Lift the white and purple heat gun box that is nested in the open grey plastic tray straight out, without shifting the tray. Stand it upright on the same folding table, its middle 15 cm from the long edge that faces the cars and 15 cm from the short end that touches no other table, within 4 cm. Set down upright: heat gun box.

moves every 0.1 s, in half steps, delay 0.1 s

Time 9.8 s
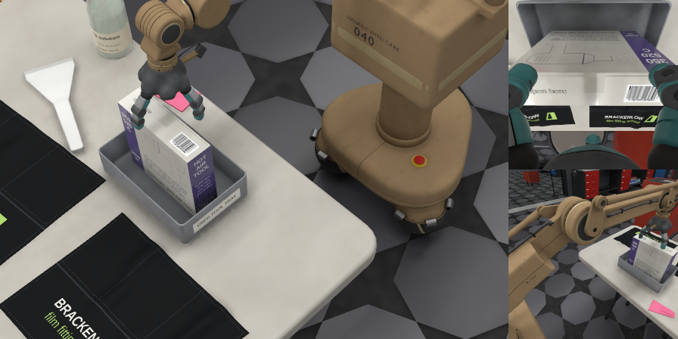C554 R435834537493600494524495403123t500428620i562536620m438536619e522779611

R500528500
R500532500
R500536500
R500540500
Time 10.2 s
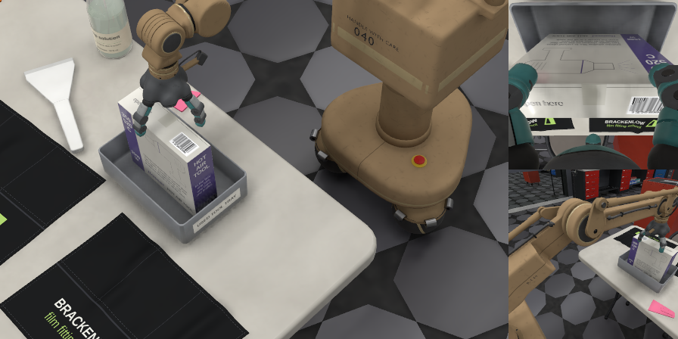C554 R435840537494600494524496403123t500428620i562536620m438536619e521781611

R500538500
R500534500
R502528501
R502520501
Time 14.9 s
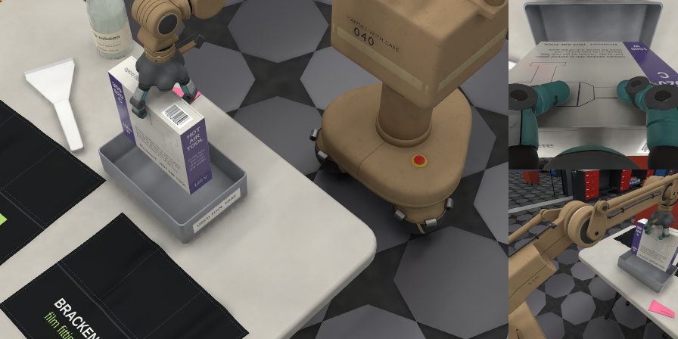C554 R435827537494600494524496403070t500462617i533519618m449530619e521782611

hold
hold
R516492494
R533492484
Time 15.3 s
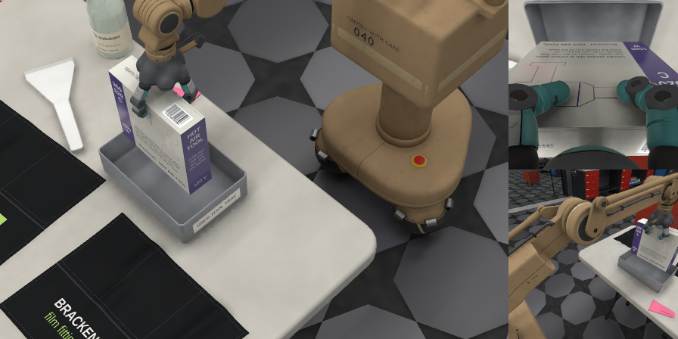C554 R435827537493600494524496403070t500462617i533519618m449530619e521780611

R554490472
R567492464
R584492454
R595492449
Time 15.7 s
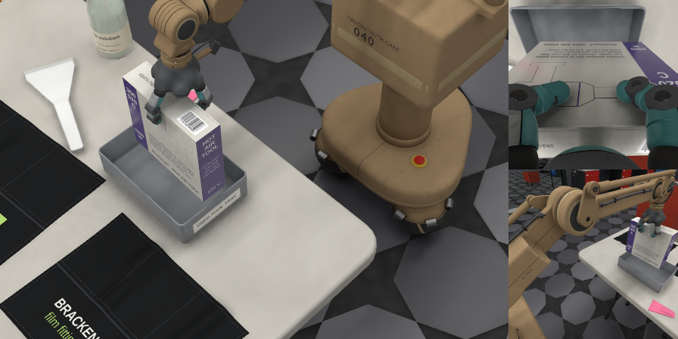C554 R445827531493600494524496403070t500462617i533519618m449530619e527773610

R598490447
R598490447
R598492447
R600492445
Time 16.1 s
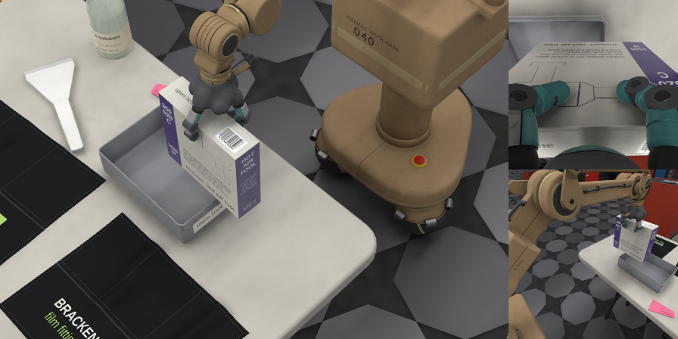C554 R462827521493600494524496403070t500462617i533519618m449530619e538765607

R598492447
R598494447
R596502448
R593512448
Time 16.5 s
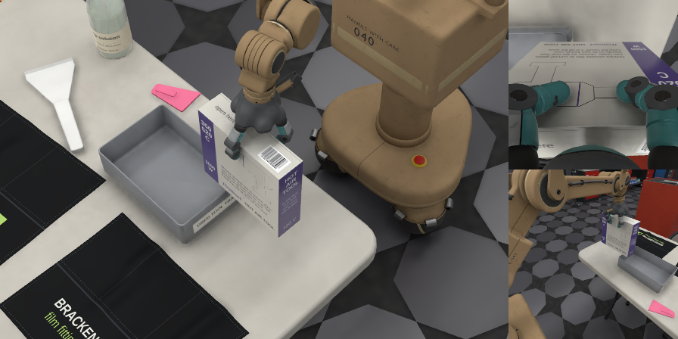C554 R485827508493600494524496403070t500462617i533519618m449530619e546762603

R576536458
R558556470
R533564484
R516562494
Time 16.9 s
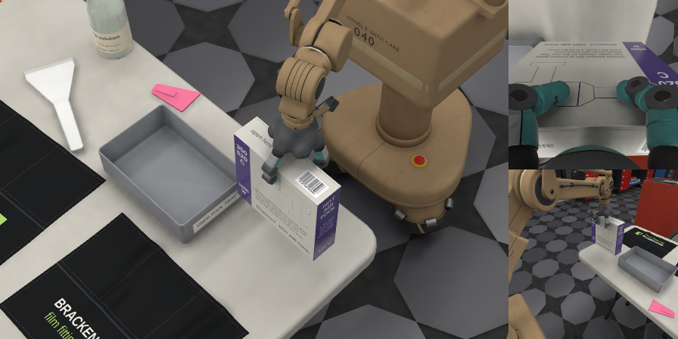C554 R502836498493600494524496403070t500462617i533519618m449530620e552765598

R504552501
R500542503
R500528503
R500518503
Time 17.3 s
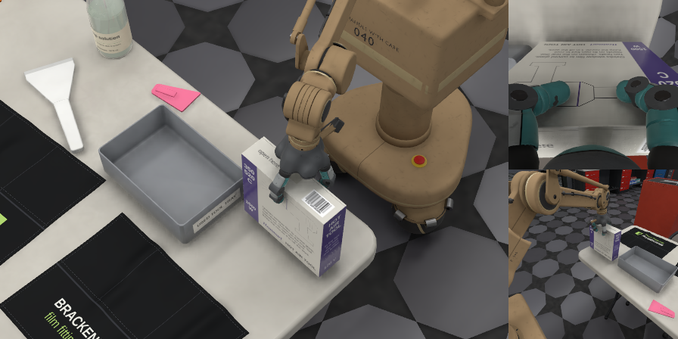C554 R504849497493600494524496403070t500462617i533519618m449530620e552768596

R500508503
R502502501
hold
hold
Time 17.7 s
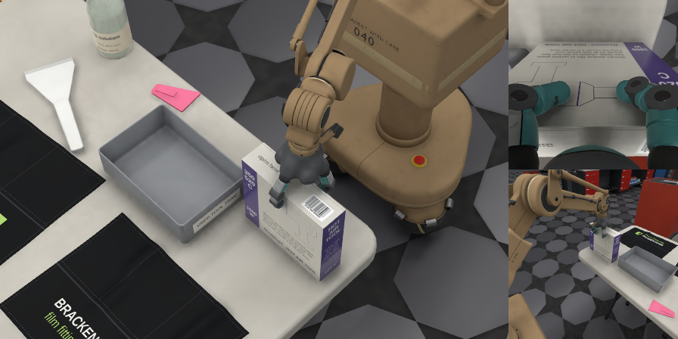C554 R504853497494600494524495403069t500462616i533519618m448530620e552770595

hold
R499502502500500500500t500510496i481489489m538478485
Rt500501500i490494496m529483493
R500502500t500481505i512507504m508495502
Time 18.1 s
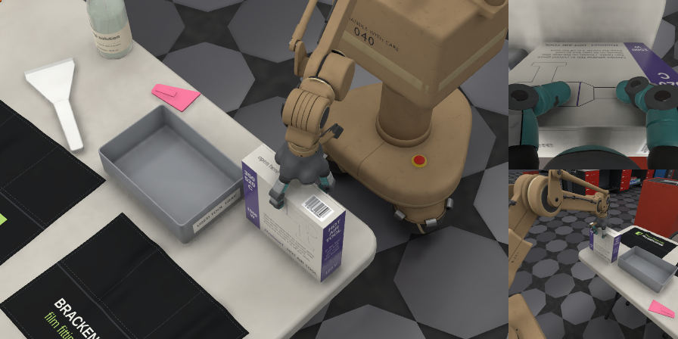C554 R504853497495600493524495403069t500463616i533519618m448530619e551770595

Rt500467503i527516502m492505500
Rt500467501i531518501m489506500
Ri526515497m487507499
Rt500492499i511507498m492504499
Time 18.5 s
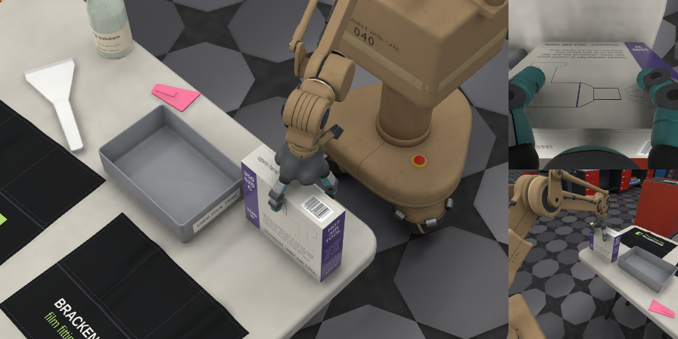C554 R504853497494600494524495403114t500432620i557533621m441534620e551770595

Ri503502499m498501500
Ri499499500m501499500
Rt500501500
R500488503
R500474503
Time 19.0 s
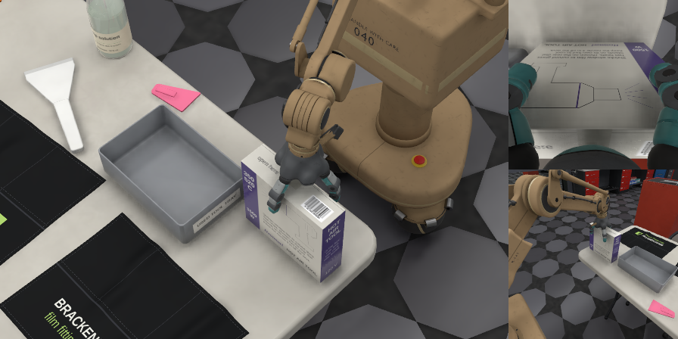C554 R504853497494600494524495403124t500428620i563536620m438536620e551770595

R500456500
R500440500
R502426501
R502418501
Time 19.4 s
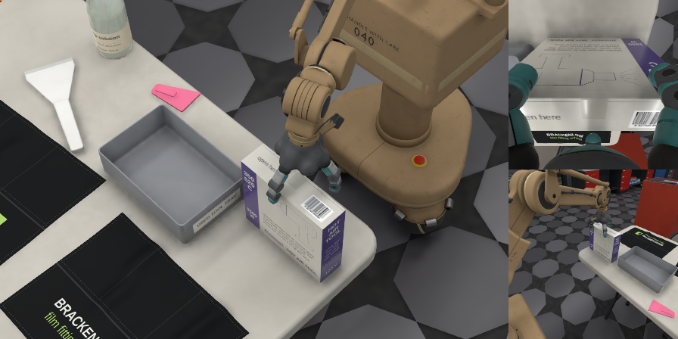C554 R504843497494600494524495403123t500428620i562536620m438536620e552767596

R500424500
R500438500
R499456502
R499470502
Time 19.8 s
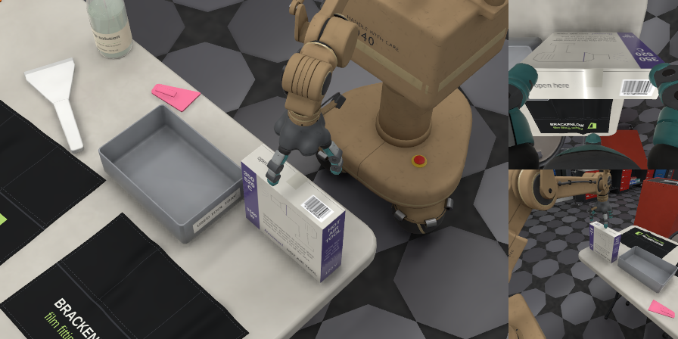C554 R504828497494600494524495403123t500428620i562536620m438536620e553764598

R500484500
hold
hold
hold
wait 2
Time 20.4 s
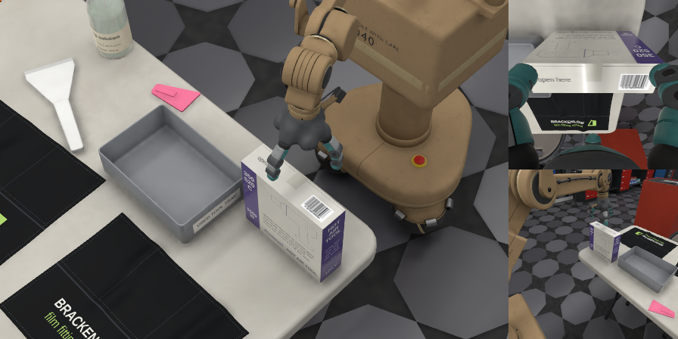C554 R504825497494600494524495403123t500428620i562536620m438536620e553763599

R500500500
hold
hold
R499500502
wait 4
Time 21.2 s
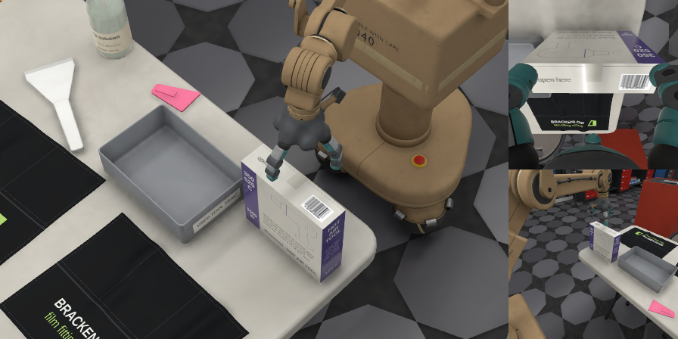C554 R503826497494600494524495403123t500428620i562536620m438536620e553763599

hold
hold
hold
hold
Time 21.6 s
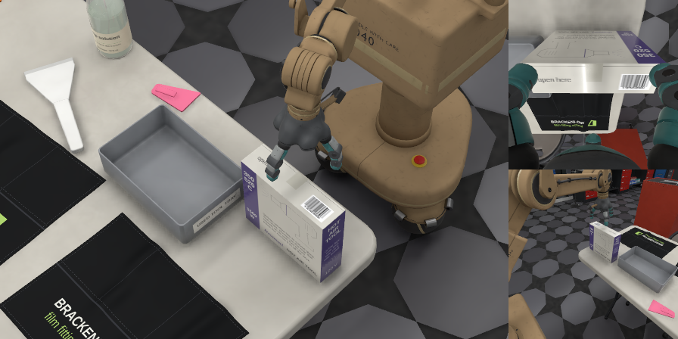C554 R503826497494600494524495403123t500428620i562536620m438536620e553763599

hold
hold
hold
hold
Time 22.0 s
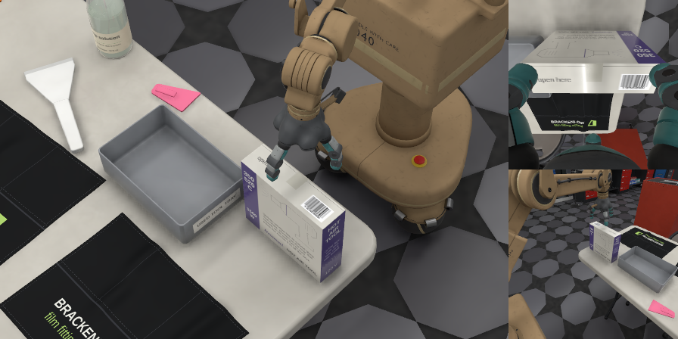C554 R503826497494600494524495403123t500428620i562536620m438536620e553763599

done
